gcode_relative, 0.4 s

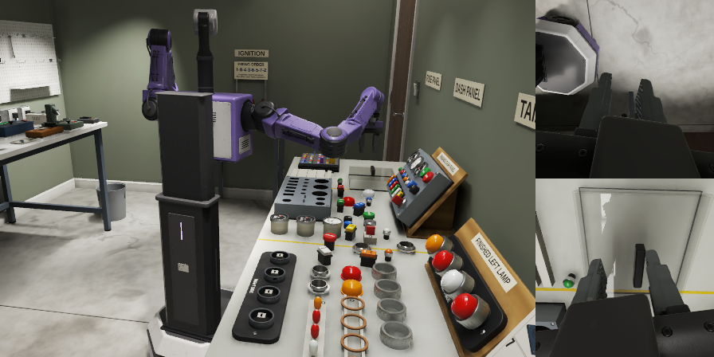R 310 -603 131, 1 1 -100, 41 -91 0, 44. L 384 394 131, 0 0 -100, 100 0 0, 28. Base. Camera -1445 -836 520, 89 34 -29, 36 -93 1

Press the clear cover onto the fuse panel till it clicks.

T1 G91 G1 X-14.4 Y-11.2 Z-8.0 A-0.1 B-0.1 C-4.7 S43.8
